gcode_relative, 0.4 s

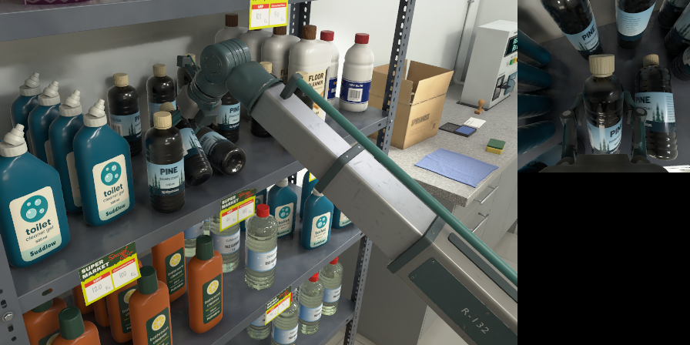R 849 90 1362, 62 3 -79, -12 -98 -14, 56. Base. Camera 107 663 1756, 59 -66 -46, -74 -68 3

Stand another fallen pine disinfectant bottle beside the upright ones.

G91 G1 X-23.1 Y5.4 Z18.7 A-3.8 B-16.3 C0.4 S46.6
